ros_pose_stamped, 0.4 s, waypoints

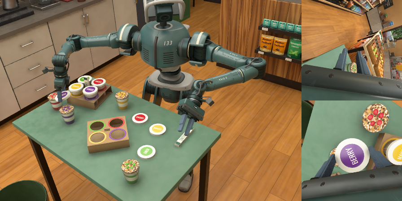R 440 -440 150, 8 -16 -98, -90 -44 0, 86. L 588 307 238, 91 -1 -41, 31 -66 69, 24. Base. Camera 1454 598 1048, -73 -36 -58, -40 91 -6
right_pose: {position: {x: 0.4402, y: -0.4402, z: 0.1504}, orientation: {x: 0.844, y: -0.529, z: 0.075, w: 0.048}}
right_gripper: {position: 0.0860}
left_pose: {position: {x: 0.5884, y: 0.3066, z: 0.2383}, orientation: {x: 0.767, y: 0.345, z: 0.491, w: 0.226}}
left_gripper: {position: 0.0240}
base: {forward: 0.0000, left: 0.0000, turn_left: 0.000}

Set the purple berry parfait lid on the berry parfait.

right_pose: {position: {x: 0.4215, y: -0.3931, z: 0.1416}, orientation: {x: 0.940, y: -0.329, z: 0.084, w: 0.027}}
right_gripper: {position: 0.0836}
left_pose: {position: {x: 0.5884, y: 0.3066, z: 0.2382}, orientation: {x: 0.767, y: 0.345, z: 0.491, w: 0.226}}
base: {forward: 0.0000, left: 0.0002, turn_left: 0.000}
